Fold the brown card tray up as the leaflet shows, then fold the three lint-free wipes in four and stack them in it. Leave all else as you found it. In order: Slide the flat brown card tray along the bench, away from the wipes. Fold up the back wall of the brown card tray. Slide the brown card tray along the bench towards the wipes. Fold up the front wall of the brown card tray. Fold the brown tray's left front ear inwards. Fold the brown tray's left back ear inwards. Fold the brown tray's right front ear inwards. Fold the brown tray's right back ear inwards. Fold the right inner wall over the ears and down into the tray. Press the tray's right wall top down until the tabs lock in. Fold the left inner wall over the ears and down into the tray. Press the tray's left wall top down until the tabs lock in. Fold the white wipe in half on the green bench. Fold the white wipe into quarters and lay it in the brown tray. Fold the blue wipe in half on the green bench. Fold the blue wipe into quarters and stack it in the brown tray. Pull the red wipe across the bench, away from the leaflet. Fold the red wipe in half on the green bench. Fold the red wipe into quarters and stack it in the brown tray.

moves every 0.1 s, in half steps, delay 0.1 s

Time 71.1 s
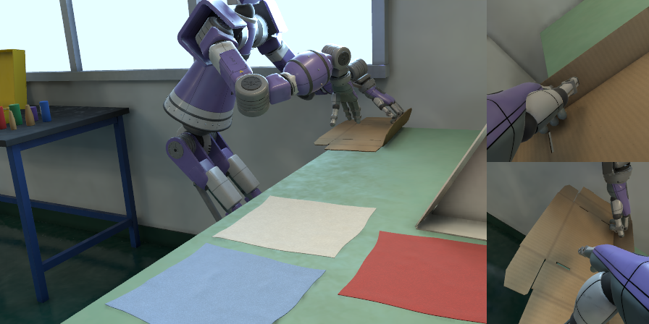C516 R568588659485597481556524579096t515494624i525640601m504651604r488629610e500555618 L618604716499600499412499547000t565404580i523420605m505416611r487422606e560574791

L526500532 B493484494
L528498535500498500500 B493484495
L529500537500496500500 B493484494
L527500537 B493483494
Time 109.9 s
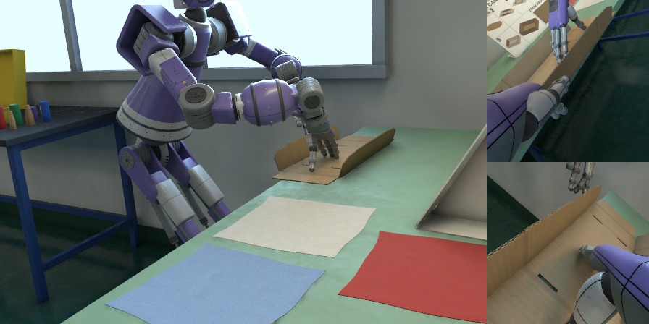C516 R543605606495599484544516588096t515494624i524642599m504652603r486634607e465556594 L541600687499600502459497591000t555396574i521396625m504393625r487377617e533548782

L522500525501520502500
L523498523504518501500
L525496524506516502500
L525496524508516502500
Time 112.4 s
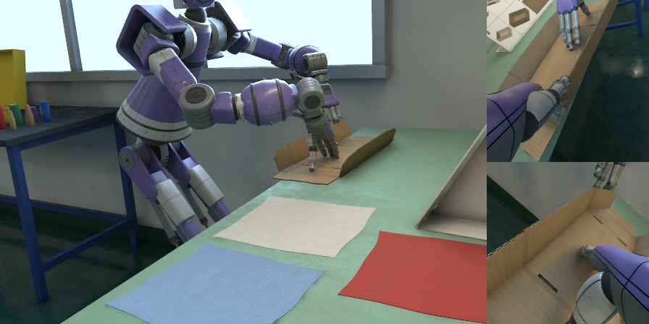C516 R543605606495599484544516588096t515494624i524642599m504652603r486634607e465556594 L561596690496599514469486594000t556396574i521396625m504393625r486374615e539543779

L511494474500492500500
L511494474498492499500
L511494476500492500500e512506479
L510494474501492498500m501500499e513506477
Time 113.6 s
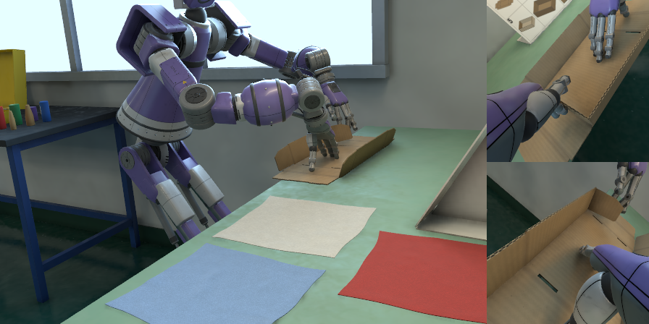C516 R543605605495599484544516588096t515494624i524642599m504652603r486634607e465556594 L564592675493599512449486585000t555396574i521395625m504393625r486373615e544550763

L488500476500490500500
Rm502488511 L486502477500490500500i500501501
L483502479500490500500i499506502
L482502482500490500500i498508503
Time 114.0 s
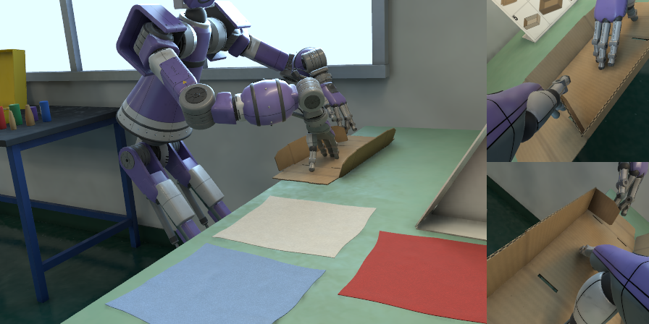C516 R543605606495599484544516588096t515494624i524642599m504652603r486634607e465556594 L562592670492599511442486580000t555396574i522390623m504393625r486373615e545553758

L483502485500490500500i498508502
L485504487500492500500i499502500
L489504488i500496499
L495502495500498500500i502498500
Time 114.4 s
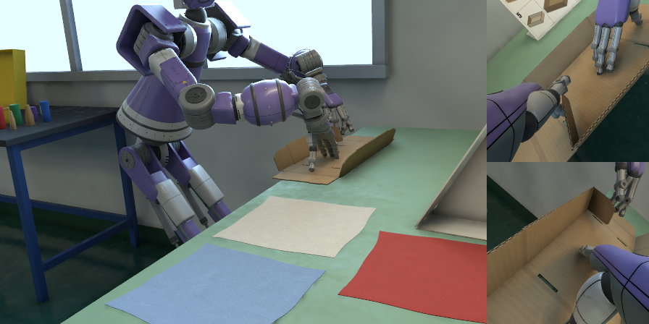C516 R543605605495599484544516588096t515494624i524642599m504652603r486634607e465556594 L558592667492599511437486576000t555396574i519400626m504393625r486373615e545555755

Li503500501
Li504500500
Li503496499
Li501497499
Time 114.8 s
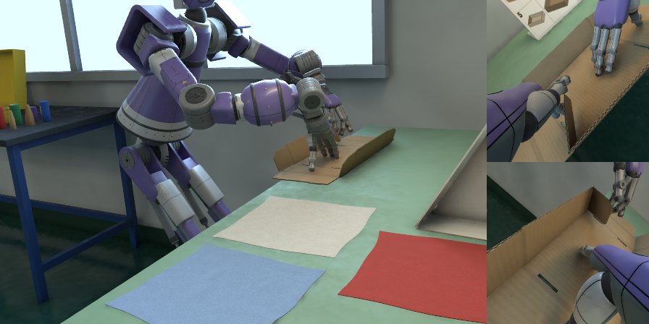C516 R543605605495599484544516588096t515494624i524642599m504652603r486634607e465556594 L557592666492599510436487575000t555396574i522398625m504393625r486373615e545556754

L501502498i499499500
L497500495i497501500
L493500494i495503501
L491500493501500502500i495503501
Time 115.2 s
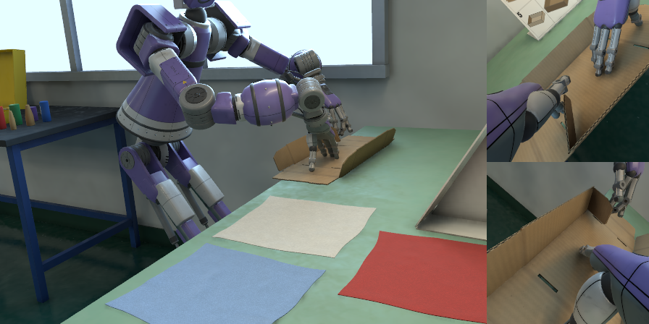C516 R543605606495599484544516588096t515494624i524642599m504652603r486634607e465556594 L557592666491599510436487575000t555396574i522396625m504393625r486373615e545556754

L490502493i498505501
Rm503488511 L491504493i502502501
L491504495i506496499
Li509489497
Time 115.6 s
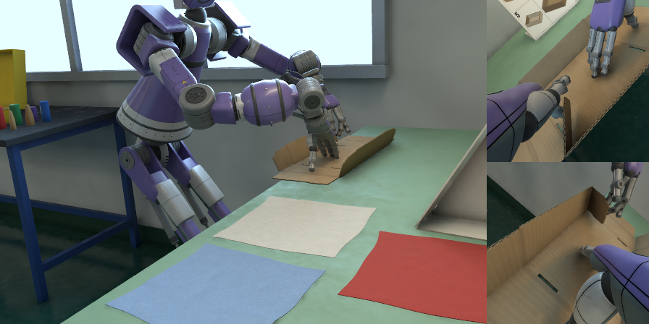C516 R543605605495599484544516588096t515494624i524642599m504652603r486634607e465556594 L555592665491599511436486575000t555396574i518402626m504393625r486373615e545556752

Li509490496
Li507491497
Li501492497
Li493495497
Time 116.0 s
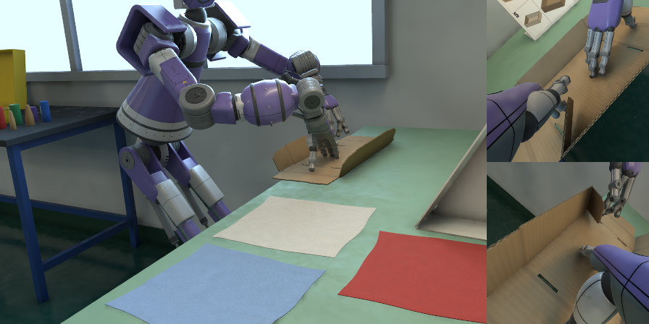C516 R543605605495599484544516588096t515494624i524642599m504652603r486634607e465556594 L554593665490599511436485575000t555396574i527392624m504393625r486373615e544557752

Rm502488511 L508498502i491502500
L516496509i491509503
L529490516i493509503
L536486520i497506502
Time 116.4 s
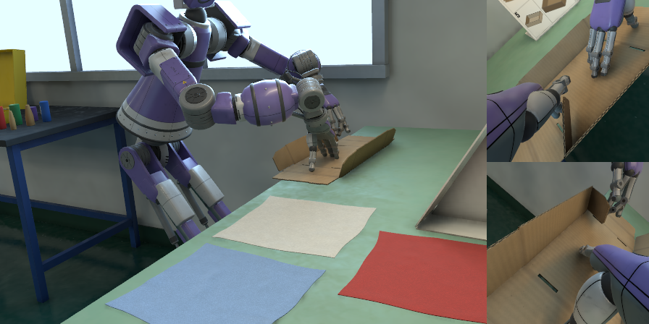C516 R543605605495599484544516588096t515494624i524642599m504652603r486634607e465556594 L556592666491599511436486575000t555396574i518394624m504393625r486373615e545556753

L542478527501500498500i502501500
L544470529i505496499
L546462528
L543462525i503494498
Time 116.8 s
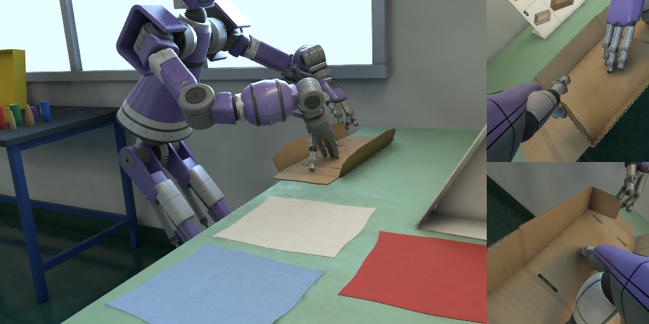C516 R543605605495599484544516588096t515494624i524642599m504652603r486634607e465556594 L564587671491599511436486575000t555396574i518401626m504393625r486373615e546552758

L540472511498500499500e510474509
L540484497i501496499
L544494485499498498500
L550498479497496497500
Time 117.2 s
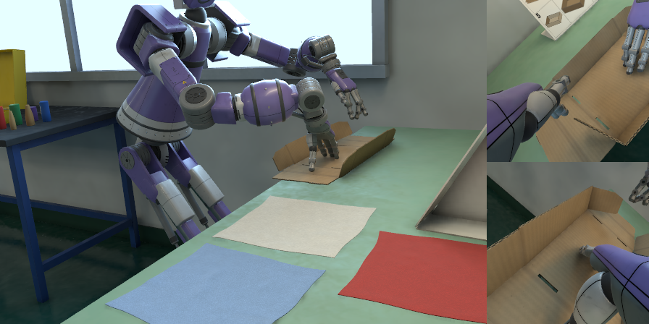C516 R543605606495599484544516588096t515494624i524642599m504652603r486634607e465556594 L573581673492599510436487576000t555396574i521397625m504393625r486373615e548547758

Rm503488511 L557498476495496496500
L560498473495496496500
L558500473497496495500
L558500473497496495500
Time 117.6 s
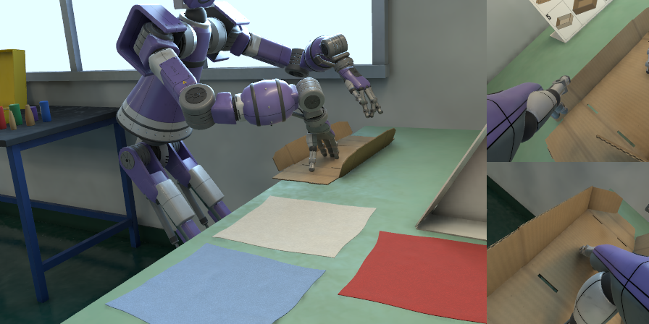C516 R543605606495599484544516588096t515494624i524642599m504652603r486634607e465556594 L583581669493600507434490574000t555396574i521395624m504393625r486373615e549547754

L558502471497496497500
L561504469
L559510467
L560514465
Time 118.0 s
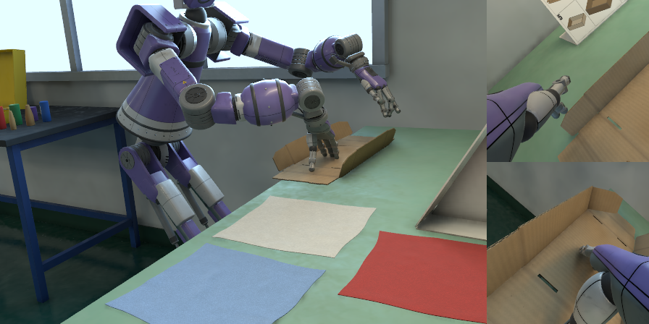C516 R543605606495599484544516588096t515494624i524642599m504652603r486634607e465556594 L596581663495600505432492573000t555396574i521395624m504393625r486373615e552547745

L548520470
L531526480
Rm502488511 L515534490
L507544496
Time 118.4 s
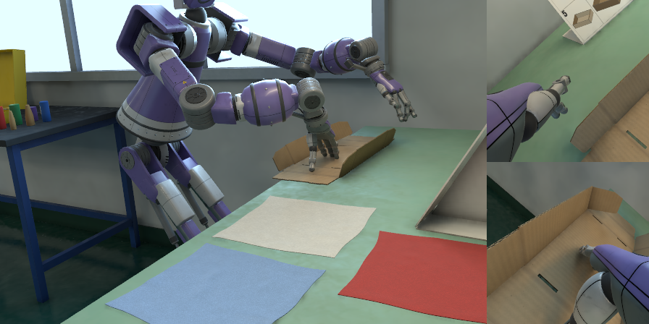C516 R543605605495599484544516588096t515494624i524642599m504652603r486634607e465556594 L605585657495600505432492573000t555396574i521395624m504393625r486373615e553546735

L502546499
L501538498
L500524500
L501510498
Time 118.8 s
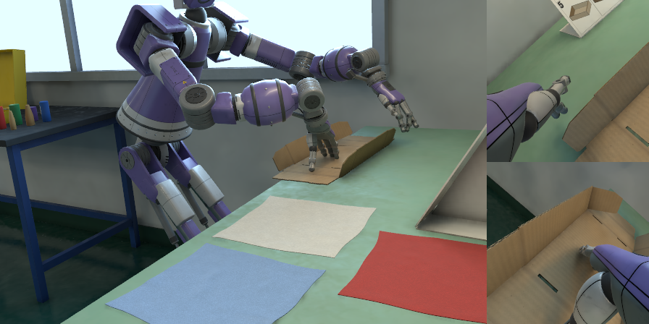C516 R543605605495599484544516588096t515494624i524642599m504652603r486634607e465556594 L606593657495600505432493573000t555396574i521395624m504393625r486373615e551549734

hold
hold
L498506501
L493512504
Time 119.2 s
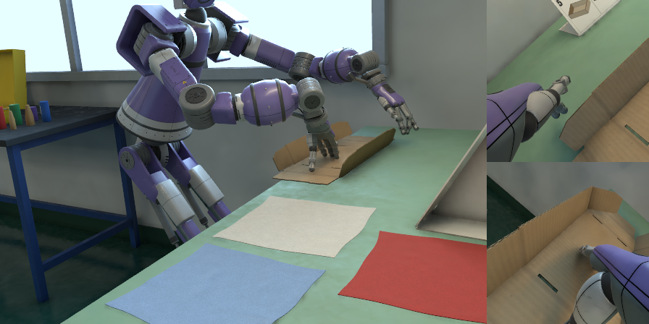C516 R543605605495599484544516588096t515494624i524642599m504652603r486634607e465556594 L606594657495600505432493573000t555396574i521395624m504393625r486373615e551550734

L488516507
L483516508
L481512509e495504524
L480506513
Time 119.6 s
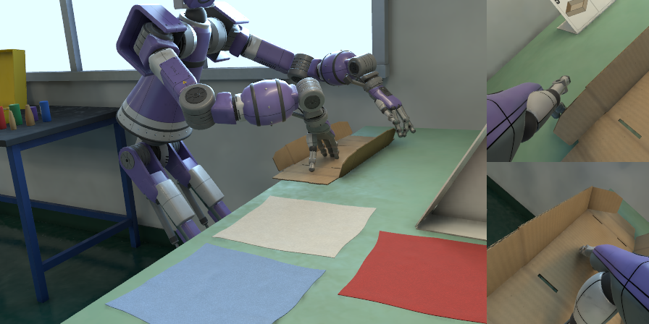C516 R543605605495599484544516588096t515494624i524642599m504652603r486634607e465556594 L603597658495600505432493573000t555396574i521395624m504393625r486373615e550552737

L481496517
L482492520i500499500
L480492519
L477492516
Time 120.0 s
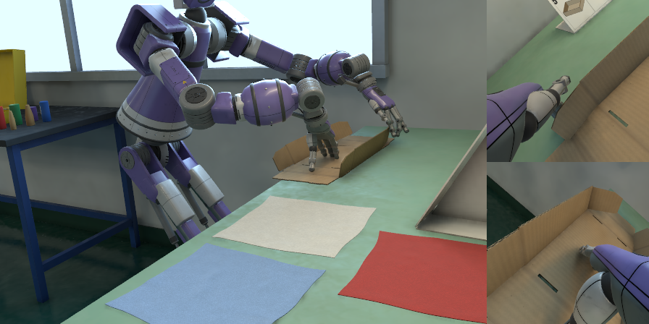C516 R543605605495599484544516588096t515494624i524642599m504652603r486634607e465556594 L599596661496600505432493573000t555396574i521394624m504393625r486373615e549552742

L474494511
Rm501488511 L473498509i500502501
L471500506i500505502
L472500503500500500500i500507502
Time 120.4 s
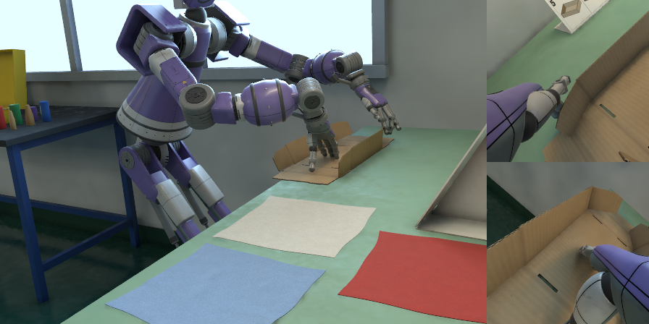C516 R543605605495599484544516588096t515494624i524642599m504652603r486634607e465556594 L594595664495600505432493573000t555396574i521393624m504393625r486373615e548552747

Rm502488511 L471498500i500507502
L470494496
L471494492i500506502
L472496488
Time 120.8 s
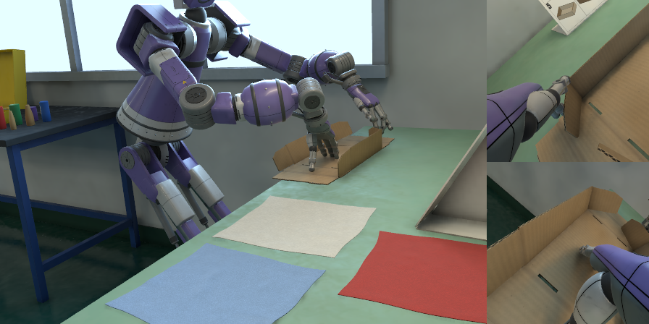C516 R543605606495599484544516588096t515494624i524642599m504652603r486634607e465556594 L588594665496600505431493572000t555396574i521400626m504393625r486373615e547553750

Rm503488511 L473498486i501502501
L474498482i502493498
L474500480i502487496
L477500479i502488496
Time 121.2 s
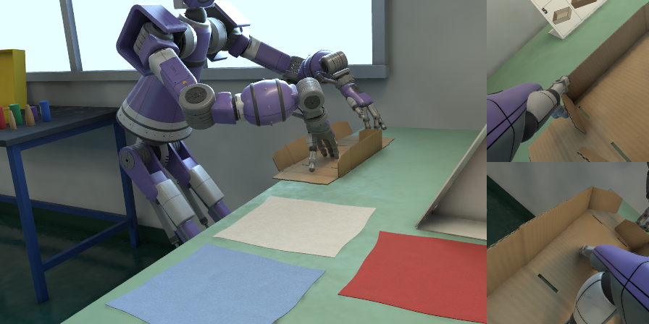C516 R543605606495599484544516588096t515494624i524642599m504652603r486634607e465556594 L582593662496600505431493572000t555396574i521402627m504393625r486373615e547554749

L479502478i501488495
L480502476i500491496
L480502476i499496498
L482502474i499506502e503500482
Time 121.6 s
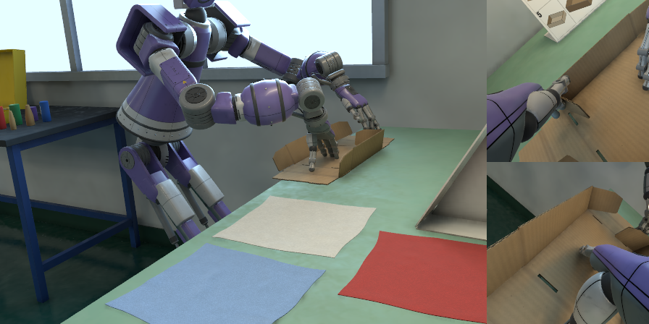C516 R543605606495599484544516588096t515494624i524642599m504652603r486634607e465556594 L577593658496600505431493572000t555396574i522386621m504393625r486373615e546556746

L483506472
L485506473i500504502
L486506475i500501501
L488506476i500501501
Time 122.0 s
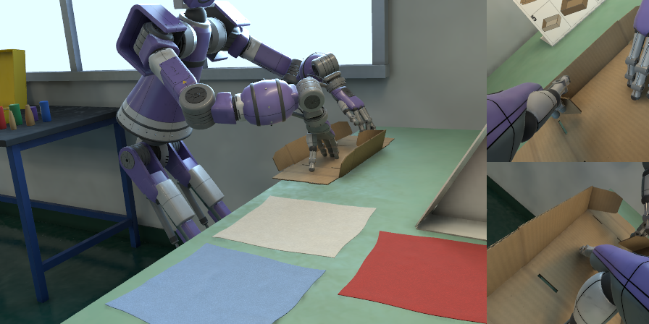C516 R543605605495599484544516588096t515494624i524642599m504652603r486634607e465556594 L573594653496600505431493572000t555396574i520392623m504393625r486373615e547557741

L491506481i499502501
L494506486i499502501
L498504491
hold
